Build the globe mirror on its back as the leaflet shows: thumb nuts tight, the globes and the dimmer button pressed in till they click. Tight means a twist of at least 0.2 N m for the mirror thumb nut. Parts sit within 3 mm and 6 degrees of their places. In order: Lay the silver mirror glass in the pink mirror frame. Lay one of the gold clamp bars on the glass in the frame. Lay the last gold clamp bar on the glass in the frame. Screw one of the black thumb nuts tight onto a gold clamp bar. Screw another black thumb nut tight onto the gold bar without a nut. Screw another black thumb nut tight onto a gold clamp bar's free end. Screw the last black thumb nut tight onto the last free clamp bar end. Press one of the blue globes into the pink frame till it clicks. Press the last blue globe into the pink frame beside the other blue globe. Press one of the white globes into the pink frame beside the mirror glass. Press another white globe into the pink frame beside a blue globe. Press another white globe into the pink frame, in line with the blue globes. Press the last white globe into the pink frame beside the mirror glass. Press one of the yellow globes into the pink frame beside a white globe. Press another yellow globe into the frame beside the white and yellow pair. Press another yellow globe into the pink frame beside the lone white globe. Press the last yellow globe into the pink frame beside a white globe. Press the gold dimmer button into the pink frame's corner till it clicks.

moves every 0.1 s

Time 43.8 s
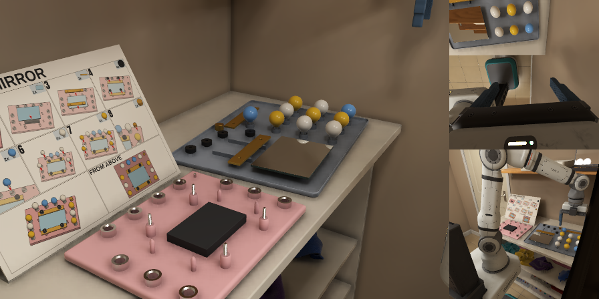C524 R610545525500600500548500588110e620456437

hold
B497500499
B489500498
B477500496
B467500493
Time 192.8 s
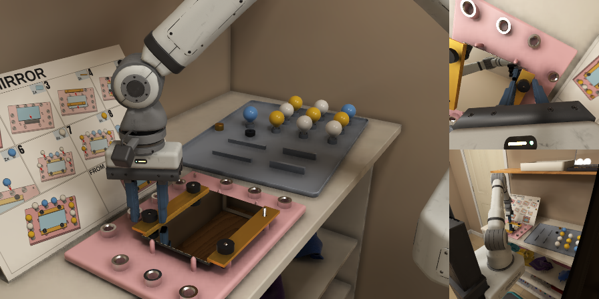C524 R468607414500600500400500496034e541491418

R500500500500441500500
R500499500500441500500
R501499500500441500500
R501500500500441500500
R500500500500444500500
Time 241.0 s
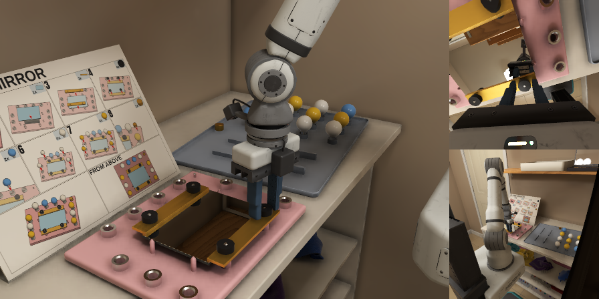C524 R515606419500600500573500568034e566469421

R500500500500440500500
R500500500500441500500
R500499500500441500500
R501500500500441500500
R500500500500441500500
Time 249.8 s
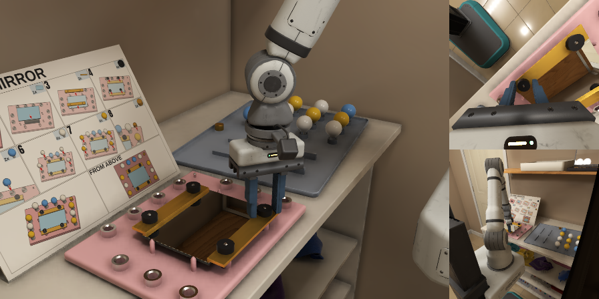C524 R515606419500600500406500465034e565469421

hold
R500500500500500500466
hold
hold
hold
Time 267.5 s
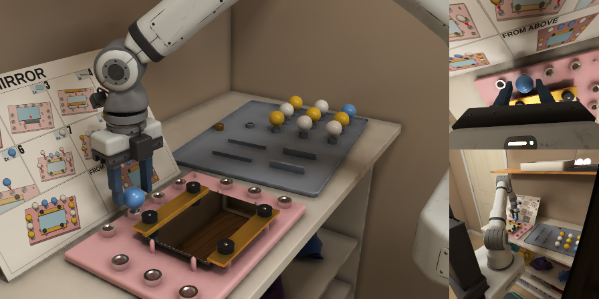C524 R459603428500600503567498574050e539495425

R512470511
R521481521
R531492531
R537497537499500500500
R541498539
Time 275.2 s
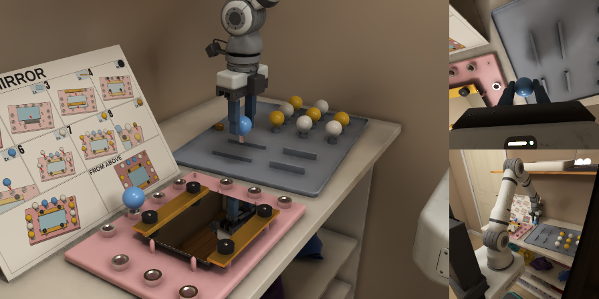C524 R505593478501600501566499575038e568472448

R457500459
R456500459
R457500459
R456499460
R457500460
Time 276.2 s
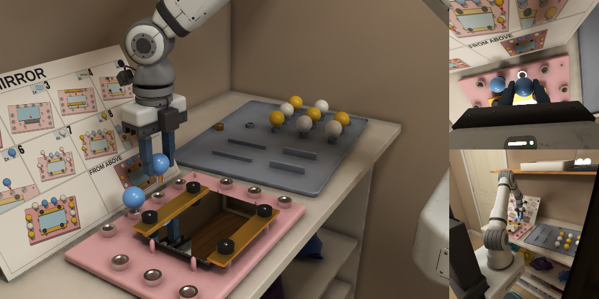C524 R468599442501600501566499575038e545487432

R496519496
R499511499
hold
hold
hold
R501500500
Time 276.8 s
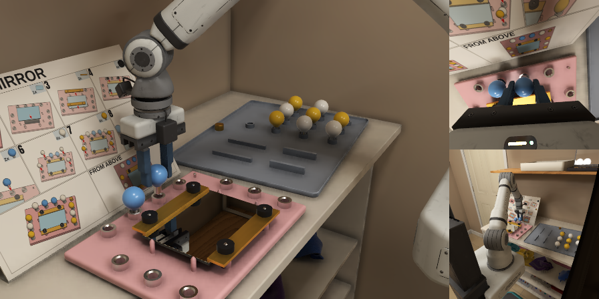C524 R467603442500600500566500575038e543490432

R501502500
R501504500499500500500
R501505500
R500505500
R500505500
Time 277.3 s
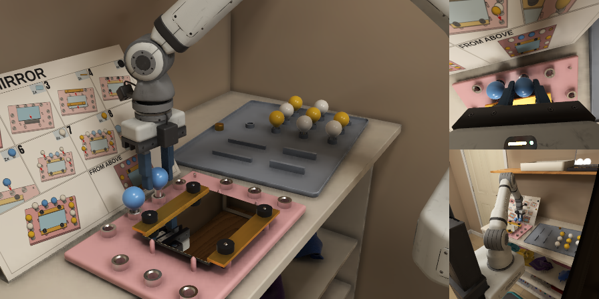C524 R468605442500600499566500575038e542491432

R500505500
R500505500
R501505500
R500505499
R500505500
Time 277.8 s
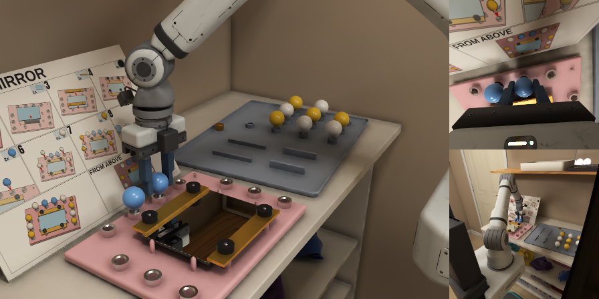C524 R468607442500600500566500575038e541492432

hold
R501505500
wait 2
R501506500
hold
R501507500
R499500500500500500500
R500500500
hold
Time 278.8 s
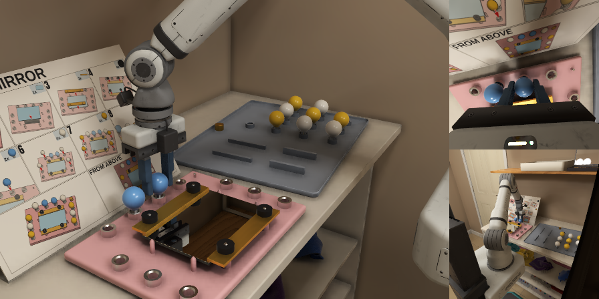C524 R467608442500600500566500575038e541492432

hold
hold
hold
R500500500500500500514
R501500500499500500512
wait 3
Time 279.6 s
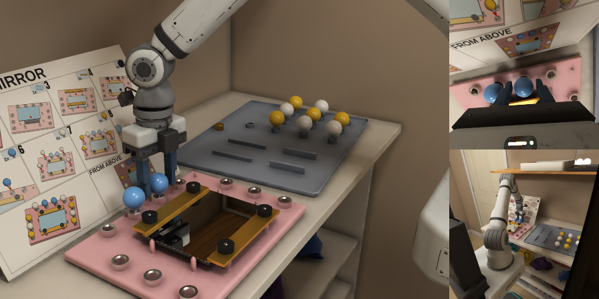C524 R468608442500600499566501575050e541492433

R500495499
R500486500
R501476501
R503468504500500500504
R510471510
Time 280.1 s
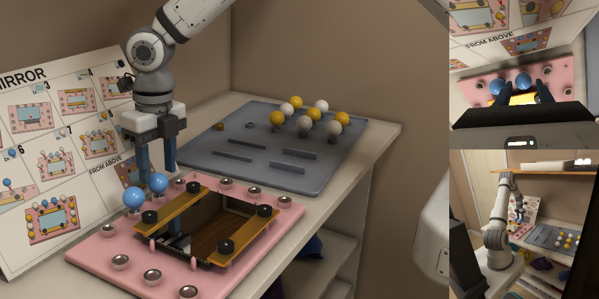C524 R468599442500600499566501575052e545488433

R519481520
R528492529
R534497537
R538499540
R540499540501499500500
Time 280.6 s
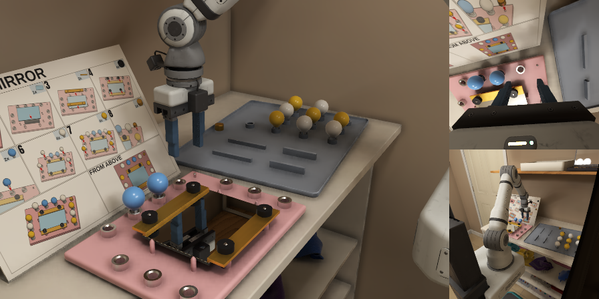C524 R480594455500600499566501575054e554479439

R539500540
R539500540
R539500541
R538499541
R538500540
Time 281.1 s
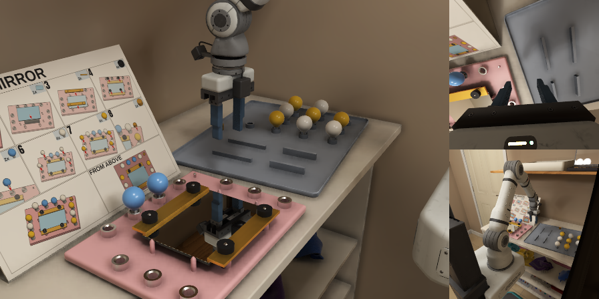C524 R502594478500600499565501576054e565474448

R539500540
R539500540
R539499540
R539500540
R538500541501499499500
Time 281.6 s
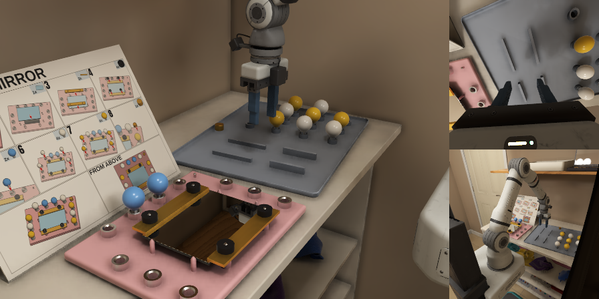C524 R521594499500600499565501576054e575471457

R538500541
R538500540
R538500540
R538500540
R533503535
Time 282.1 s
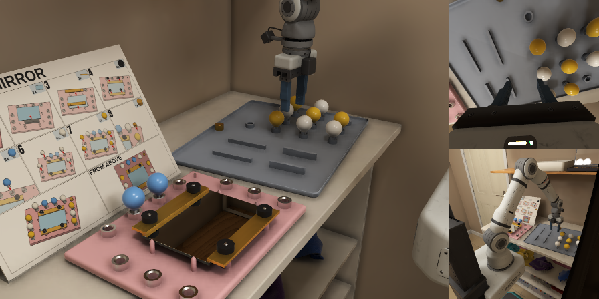C524 R541594520500600500564500577054e584472467

R526509527
R516514517
R508516508
R503513503
R501506500
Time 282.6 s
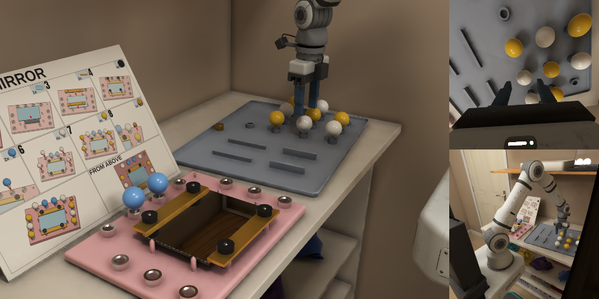C524 R548600528500600500564500577054e585475474

hold
hold
R500501500
R499506500
R499512500
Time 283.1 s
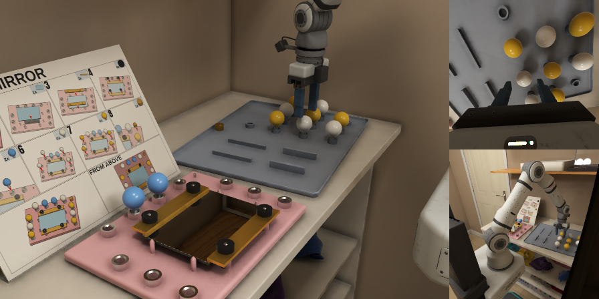C524 R548602528501600500564500577054e585476474

R499518500
R500521500
R501519500
R501514500
R500507500
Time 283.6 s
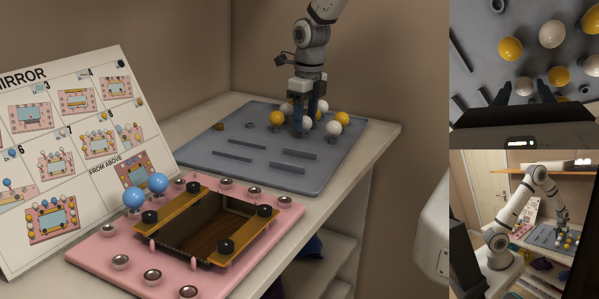C524 R548611528501600500564500577054e582480479

hold
R500500500
R500500500500500500460
R500500500500500500460
R500499500500500500460
R500499500500500500460
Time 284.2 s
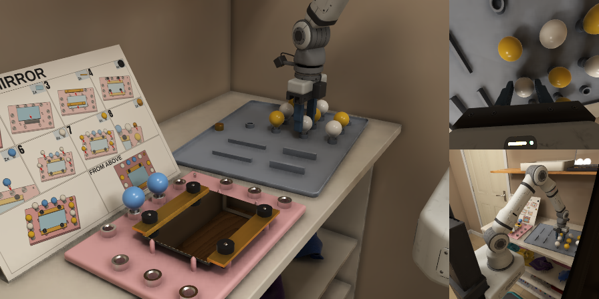C524 R548611528501600500564500577045e581481479

R500500500500500500460
R500500500
hold
hold
R500490500
R500480500
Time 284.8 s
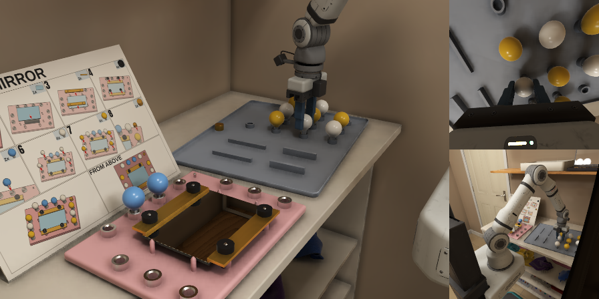C524 R548609528501600500564500577038e582480478

R499469498500499501500
R497467493
R491474482500498500500
R485486470
R478495459500498499500
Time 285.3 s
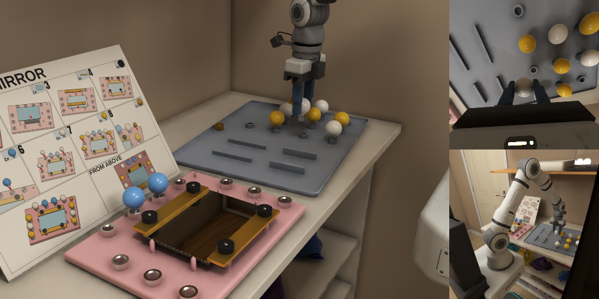C524 R544597519500600500563500578038e584472469

R474498452500498500500
R473499448500497500500
R473500447
R472500447499498500500
R472500448499497501500
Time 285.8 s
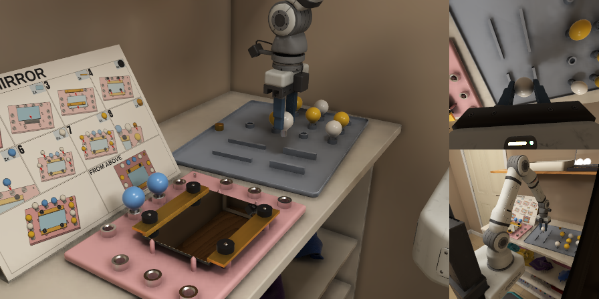C524 R530597493501600501559499581038e579469456

R472500448499497501500
R473500448499497500500
R472500448499497500500
R472499448499497500500
R472499448500497501500
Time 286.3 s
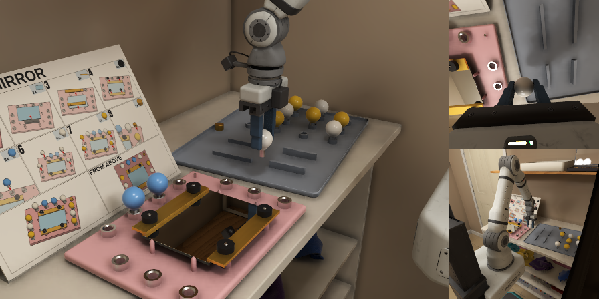C524 R516597466501600500555499584038e573468443

R472500448500497501500
R472500447499497500500
R472500448499497500500
R471500448499497500500
R472500448499497500500
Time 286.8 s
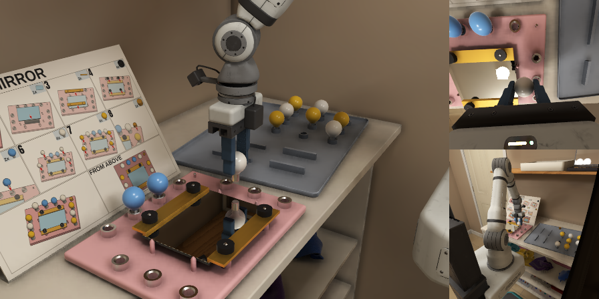C524 R502597439501600501550499586038e566470431

R472500448499497500500
R472500448
R471500448500498501500
R472500448500497501500
R472500448
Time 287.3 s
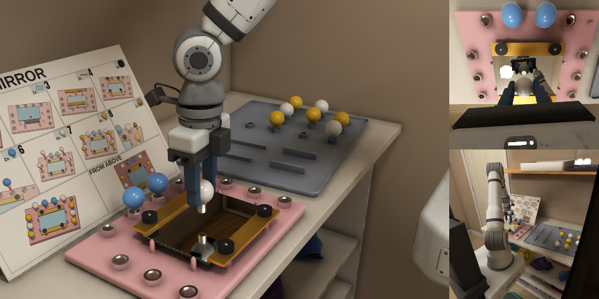C524 R489597415500600501547499588038e558475419

R472499448499498500500
R472500448499498500500
R473501450499498500500
R477505457500498500500
R482510467
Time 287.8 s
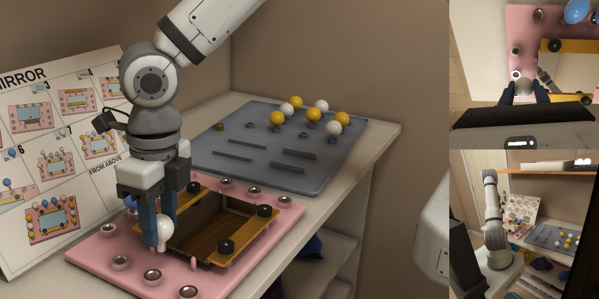C524 R475598388501600501543499590038e549484406

R490515481
R496516492
R499511499
R500504500
hold
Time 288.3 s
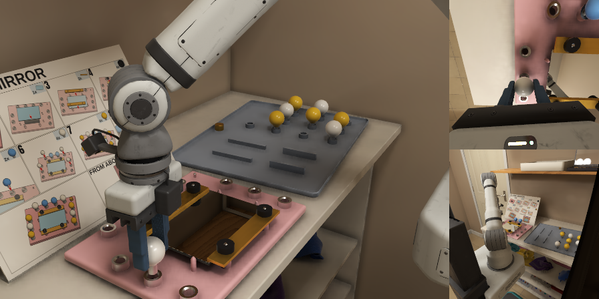C524 R473603385501600501543499590038e545489403

hold
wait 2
R500502501501500501500
R500504501502500501500
R500505500502500501500
R500505500
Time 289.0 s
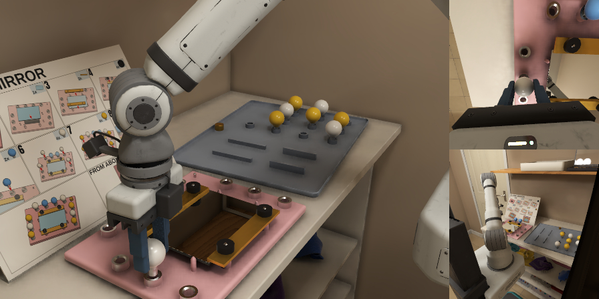C524 R473605385500600503543498590038e545489402

R501505500
R500505500
R500506501
R500505501
R501505500
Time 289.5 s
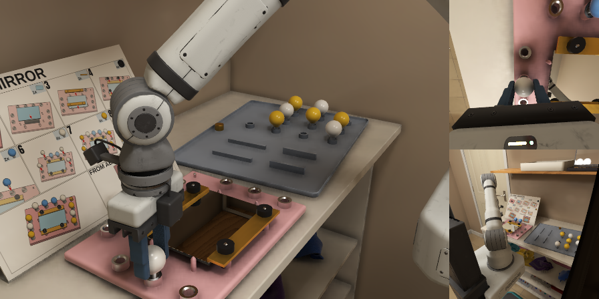C524 R473607385499600502543498590038e544491402

R501505500
R501505501
R501505501
R501506501
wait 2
R501507501
hold
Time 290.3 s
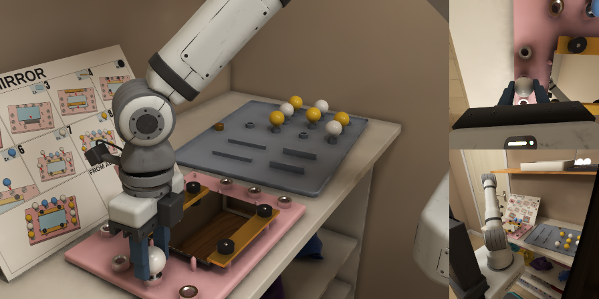C524 R473608385498600502544499590038e544491402

R500500500500500500500
R500500500501500499500
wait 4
R501500500
R501499500
hold
hold
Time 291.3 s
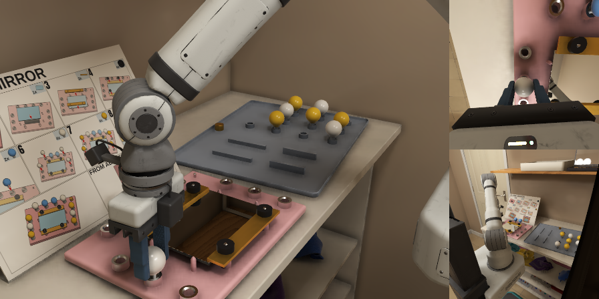C524 R473608385499600502544499590038e544490403

R501499500502500499514
R501499500502500499512
hold
hold
R500495500
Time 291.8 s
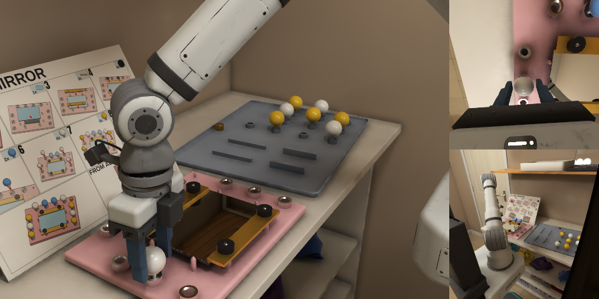C524 R473607385499600503544497590050e544491402

R500486500
R501475502500500500504
R503468505
R510471514
R518481525
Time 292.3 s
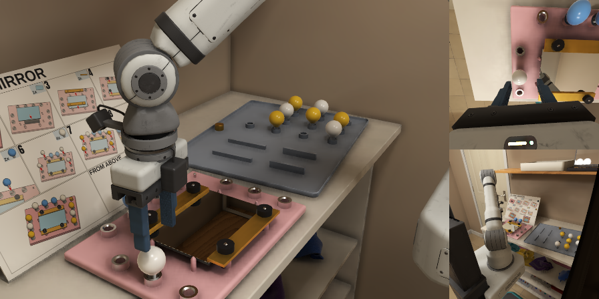C524 R476595388499600503544497590054e550484404

R526492537
R531498544
R533499548500501500500
R534499549
R534500548
